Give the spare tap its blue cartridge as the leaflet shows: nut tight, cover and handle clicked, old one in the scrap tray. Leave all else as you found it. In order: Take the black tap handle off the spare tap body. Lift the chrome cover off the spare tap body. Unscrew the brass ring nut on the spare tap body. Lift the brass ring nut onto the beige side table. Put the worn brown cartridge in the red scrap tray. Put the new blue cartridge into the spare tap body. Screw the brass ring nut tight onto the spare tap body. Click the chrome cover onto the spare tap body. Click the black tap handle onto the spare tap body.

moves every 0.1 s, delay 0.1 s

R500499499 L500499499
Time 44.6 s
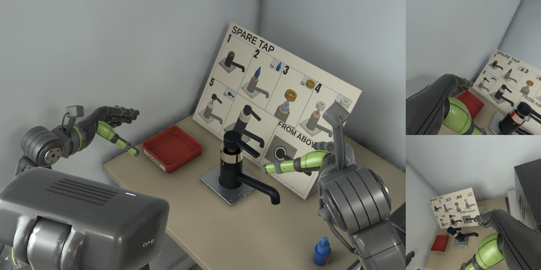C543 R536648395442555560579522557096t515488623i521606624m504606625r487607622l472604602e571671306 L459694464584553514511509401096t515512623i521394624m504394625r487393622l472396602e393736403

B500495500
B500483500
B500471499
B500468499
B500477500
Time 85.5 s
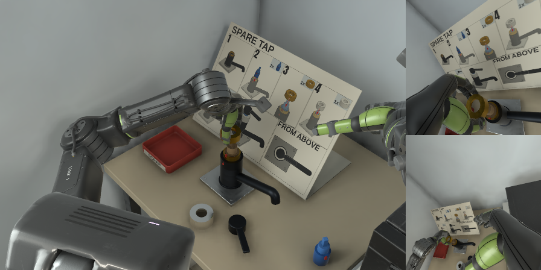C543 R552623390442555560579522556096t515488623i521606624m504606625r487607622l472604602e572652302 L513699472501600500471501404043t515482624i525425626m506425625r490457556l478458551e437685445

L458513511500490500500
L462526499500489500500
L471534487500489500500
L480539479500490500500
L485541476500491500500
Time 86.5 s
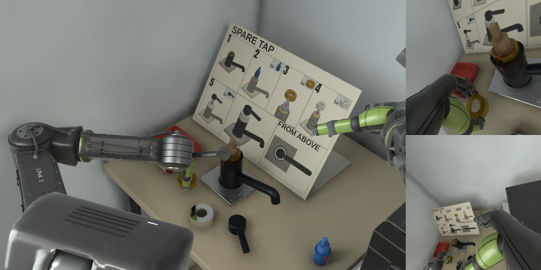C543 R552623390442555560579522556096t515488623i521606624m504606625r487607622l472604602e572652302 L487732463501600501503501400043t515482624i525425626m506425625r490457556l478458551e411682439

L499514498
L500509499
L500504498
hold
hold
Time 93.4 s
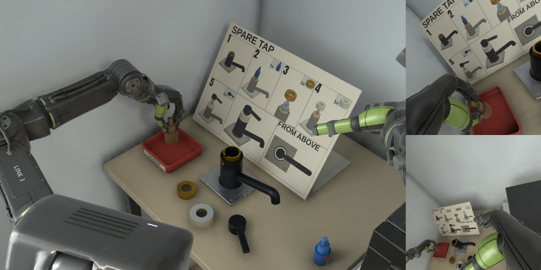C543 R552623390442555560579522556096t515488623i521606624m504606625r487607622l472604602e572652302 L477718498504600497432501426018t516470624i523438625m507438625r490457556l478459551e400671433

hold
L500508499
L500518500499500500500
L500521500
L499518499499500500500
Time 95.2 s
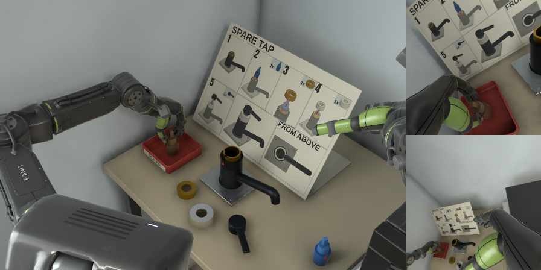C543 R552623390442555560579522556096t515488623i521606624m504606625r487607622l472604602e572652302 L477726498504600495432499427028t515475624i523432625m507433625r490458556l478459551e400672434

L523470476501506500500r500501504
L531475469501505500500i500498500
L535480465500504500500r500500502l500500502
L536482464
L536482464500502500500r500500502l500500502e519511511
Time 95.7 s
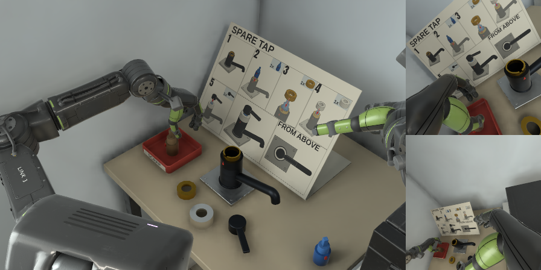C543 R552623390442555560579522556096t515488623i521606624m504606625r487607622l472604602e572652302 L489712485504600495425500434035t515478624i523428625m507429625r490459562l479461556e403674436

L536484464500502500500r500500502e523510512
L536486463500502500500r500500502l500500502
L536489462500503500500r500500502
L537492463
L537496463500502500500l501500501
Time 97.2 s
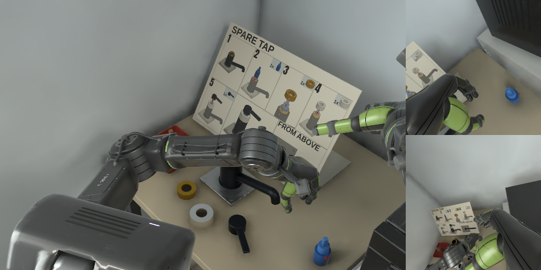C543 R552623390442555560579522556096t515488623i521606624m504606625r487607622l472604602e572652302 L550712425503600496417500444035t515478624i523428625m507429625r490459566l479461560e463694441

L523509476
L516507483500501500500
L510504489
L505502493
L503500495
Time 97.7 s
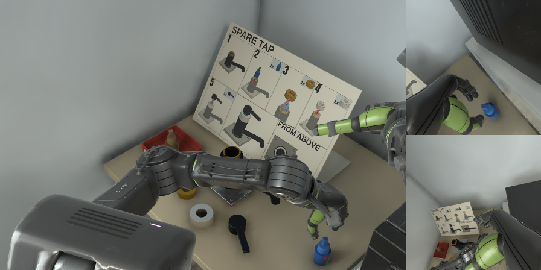C543 R552623390442555560579522556096t515488623i521606624m504606625r487607622l472604602e572652302 L562718414503600495416500446035t515478624i523428625m507429625r490459566l479461560e475697436

hold
hold
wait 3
L499499500
hold
hold
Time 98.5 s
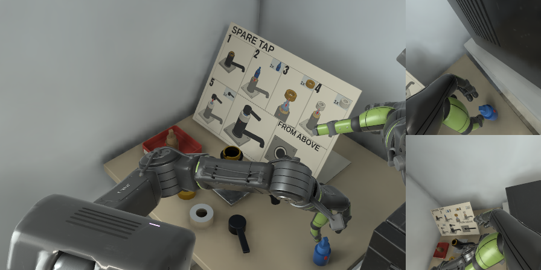C543 R552623390442555560579522556096t515488623i521606624m504606625r487607622l472604602e572652302 L562718413503600495416500446035t515478624i523428625m507429625r490459566l479461560e476697435

hold
L500509498
L500518498501500500500
L499522498e494508500
L499520498
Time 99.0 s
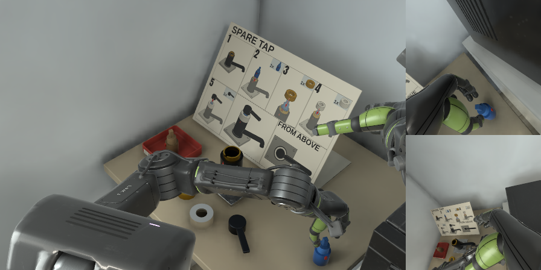C543 R552623390442555560579522556096t515488623i521606624m504606625r487607622l472604602e572652302 L563724413503600496416500446035t515478624i523428625m507429625r490459566l479461560e476699435

L500513499
L500507499t500495500i500505500m500504500
L500503498
L499502499t500495500i500505500m500504500
Lt500495500i500505500m500504500
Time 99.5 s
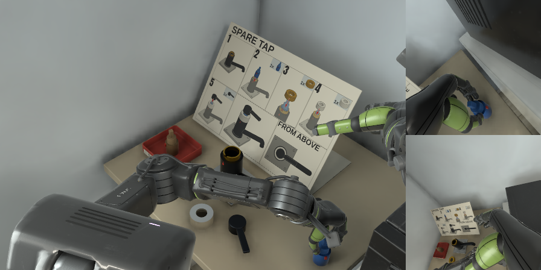C543 R552623390442555560579522556096t515488623i521606624m504606625r487607622l472604602e572652302 L563730412503600496416500446027t515474624i523433625m507432625r490459566l479461560e474702434

Li500505500m500504500
Lt500496500i500505500m500504500
Lt500501500i500501500m500504501
Lt500498499i500502499m499500500
L500498499t500492498i500504499m500502499l500500499
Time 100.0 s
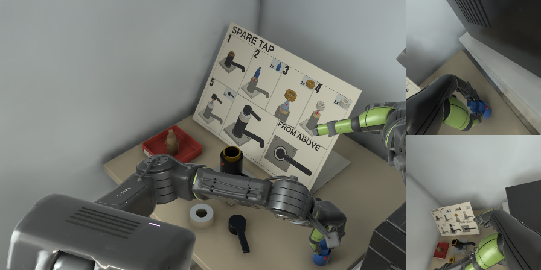C543 R552623390442555560579522556096t515488623i521606624m504606625r487607622l472604602e572652302 L563730412503600496416500446020t515472625i524437626m507436626r490459566l479461560e474702434

L500496499t501486496i499506498m500504497r500500497l500500497
L500489499t501486496i499507498l501500497
L499483499m499506498r500500497
L499483498i499508498r500500497l501499497
L500484499
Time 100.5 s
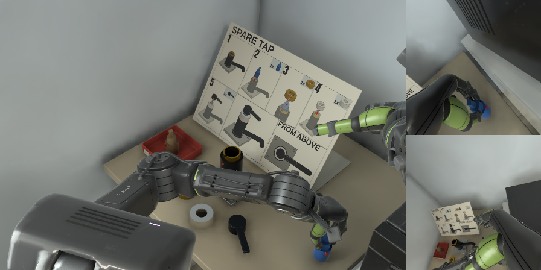C543 R552623390442555560579522556096t515488623i521606624m504606625r487607622l472604602e572652302 L563725412503600496416500446018t515470624i524438625m506436625r490459562l479461556e475700435

L500488499r500500497l500500498
L499492499t502487497r500499497l500500498
hold
hold
Lr500499498l500499499
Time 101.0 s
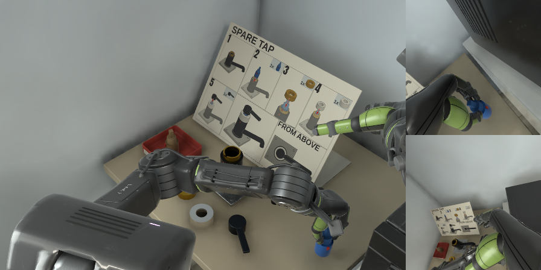C543 R552623390442555560579522556096t515488623i521606624m504606625r487607622l472604602e572652302 L562721412503600496416500446017t515470624i524438626m506437625r490459558l479460553e476698435

hold
L498498500500501500500
L491492506500505500500r499499499l500499499
L483485513500509499500
L474479520500513499500
L468476525500517500500
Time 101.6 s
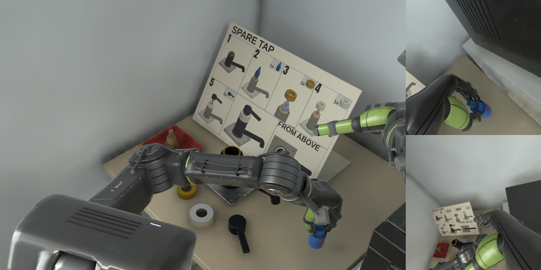C543 R552623390442555560579522557096t515488623i521606624m504606625r487607622l472604602e572652302 L559718415503600496412501452017t515470624i524438626m506437625r490457556l478459551e471697438

L466475529500519500500t501486496i498508497m500506497
L466475530500519500500
L466477531500518500500
L467479532500518500500
L468481534499519500500e471487503
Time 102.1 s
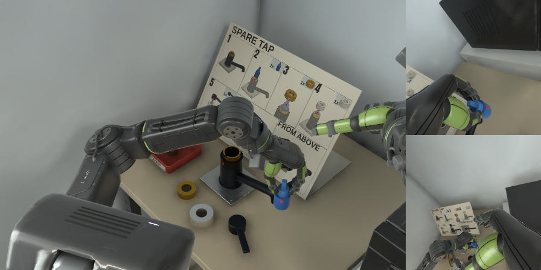C543 R552623390442555560579522557096t515488623i521606624m504606625r487607622l472604602e572652302 L539704434502600496401501487017t515470624i524438625m506437625r490457556l478458551e449690444

L470484536499519500500
L471488538500519500500
L473492538500519500500
L476496538500517500500
L480498536500515500500
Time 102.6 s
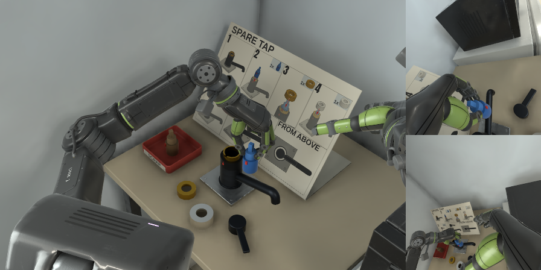C543 R552623390442555560579522556096t515488623i521606624m504606625r487607622l472604602e572652302 L523698455501600494403502523017t515470624i524438625m506437625r490457556l478458551e438686445

L483498531501513500500
L485499525501512500500
L489502517501508500500
L494504510500504500500
L497503504500502501500
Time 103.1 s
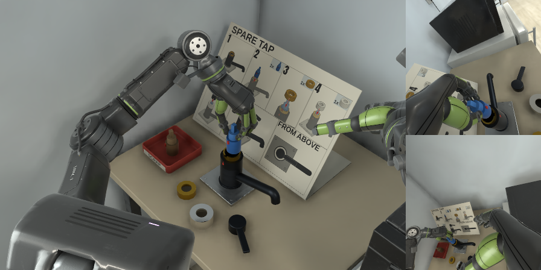C543 R552623390442555560579522556096t515488623i521606624m504606625r487607622l472604602e572652302 L515699470500600494409503542017t515470624i524438625m506437625r490457556l478458551e442684446

hold
L500498498501500500500
hold
L499499498
L500502498501500501500
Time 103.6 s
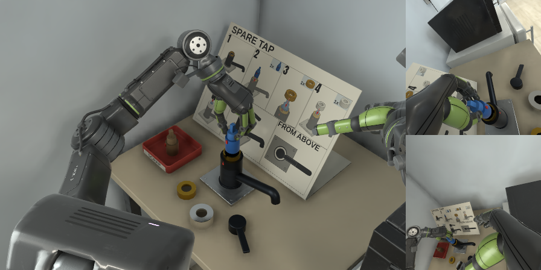C543 R552623390442555560579522556096t515488623i521606624m504606625r487607622l472604602e572652302 L515700471500600494410502543017t515470624i524438625m506437625r490457556l478458551e442684446

L501505498501501502500
L501506498
L500506499
L499508499
L499510498
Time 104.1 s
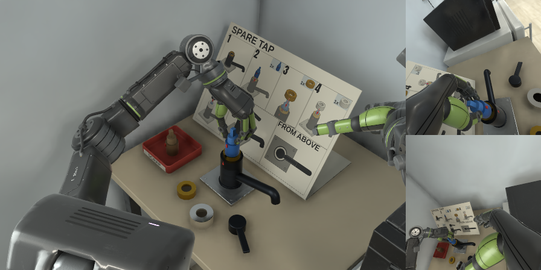C543 R552623390442555560579522556096t515488623i521606624m504606625r487607622l472604602e572652302 L515704471498600495410500544017t515470624i524438625m506437625r490457556l478458551e442685445

L500512498
L500514499
L500511499
L499507499
L499503499
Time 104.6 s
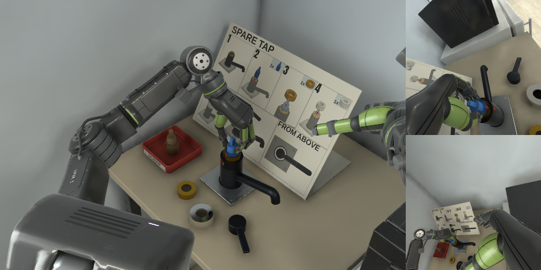C543 R552623390442555560579522556096t515488623i521606624m504606625r487607622l472604602e572652302 L515711471498600495410500544017t515470624i524438625m506437625r490457556l478458551e441688445

hold
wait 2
Lt501493498i499504499m500503499
L500500499500499500500t499500500i500501500m500500501
Lt500502500i500498500m500498500
L500499499t500504500i500496500m500496500
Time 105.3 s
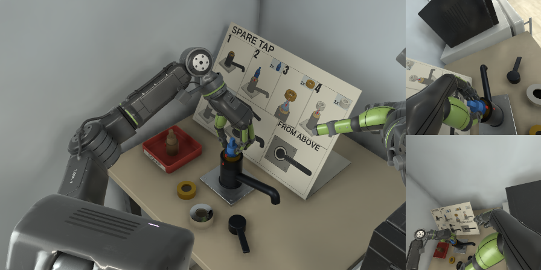C543 R552623390442555560579522556096t515488623i521606624m504606625r487607622l472604602e572652302 L515711471498600495410501544019t515471624i524437625m506437625r490457556l478458551e440689445

L500490499500496500500t500510500i500489500m500489500r500501502l500501501
L500480499500492500500t500520499i500477499m500479500r500502504l500501504
L499478498500486500500t500517500i500482500m500484500r500501503l500501503e490489501
L498481498500479500500t500510500i500490500r500501506l501501505e483491500
L492480500501474500500l501501504
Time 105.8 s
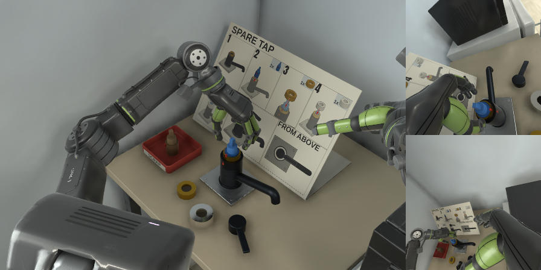C543 R552623390442555560579523557096t515488623i521606624m504606625r487607622l472604602e572652302 L515705471498600494405500532057t515488624i524417625m506417625r490459560l478460554e438686445

L485480501501471500500r500501505l501501504
L477480502501469499500r500500502
L471484502501468500500r500500502
L473497498501469500500l500500501
L478509495501469500500
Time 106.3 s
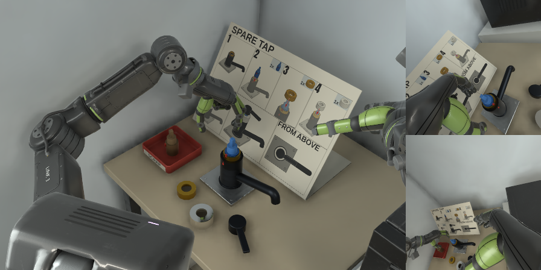C543 R552623390442555560579522557096t515488623i521606624m504606625r487607622l472604602e572652302 L505696472501600496403500476061t515491625i524415626m506416625r490460565l479461559e420681443

L482519493501469501500
L484525491501468501500
L486529490501468500500
L486531490501469500500
L487533490500469501500
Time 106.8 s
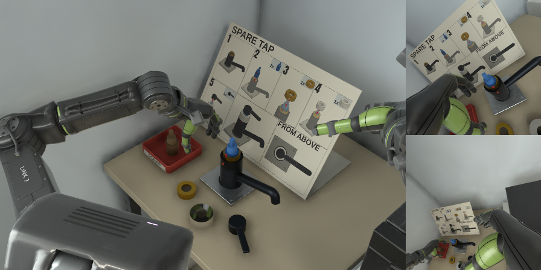C543 R552623390442555560579522557096t515488623i521606624m504606625r487607622l472604602e572652302 L496706470502600499429501429061t515491625i524415626m506416625r490460566l478461560e404674436

L488534489500468501500
L490534489500470501500
L491532490500473501500
L492526491501477501500
L494520493501482501500
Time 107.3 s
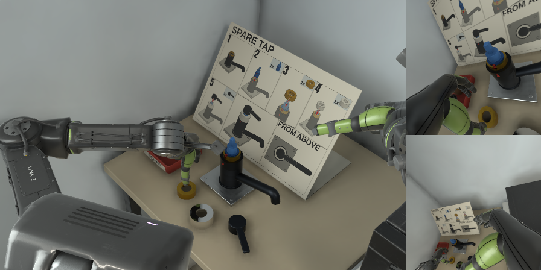C543 R552623390442555560579522556096t515488623i521606624m504606625r487607622l472604602e572652302 L490725465501600500479500402061t515491625i524415626m506416625r490460566l478461560e407678438

L496513495500489501500
L497507497499494500500
L499502498500497500500
hold
hold
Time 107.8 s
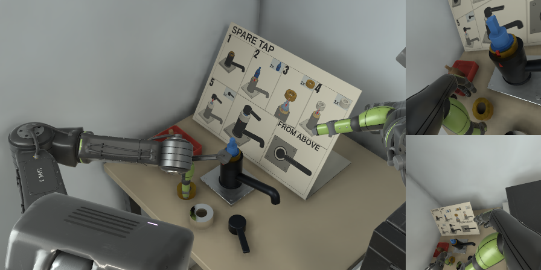C543 R552623390442555560579522556096t515488623i521606624m504606625r487607622l472604602e572652302 L487734462500600501504501400061t515491625i524415626m506416625r490460566l478461560e411683439

hold
L500507499
L500515499
L499513499
L499507499500500500500t500495500i500505500m501505500
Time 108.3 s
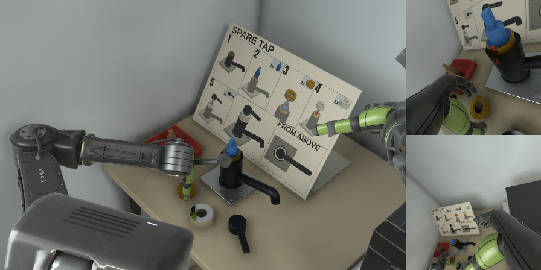C543 R552623390442555560579522556096t515488623i521606624m504606625r487607622l472604602e572652302 L487738462500600501504501400061t515491625i524415626m506416625r490460566l478461560e411684439

L500503498
L500501498m500505500
L500500499t500496500i500505500m500505500
Lt500496500i500505500m500505500
Lt500496500i500505500m500505500
